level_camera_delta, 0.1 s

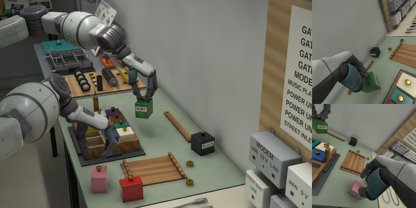R -208 729 1305, -1 100 0, 100 1 4, 31, tips 21 32 153, 34 84 155, 9 83 155. L -65 689 1665, 1 100 0, -99 1 14, 6, tips 22 -44 153, 33 -70 155, 10 -70 155. Base. Camera 1708, -1 40 92, 100 2 0

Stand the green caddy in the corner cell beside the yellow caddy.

R503517485500501500501t500500500i500500499m500500500 L447475497500515501494t500494498i499503499m500503499 B500500500
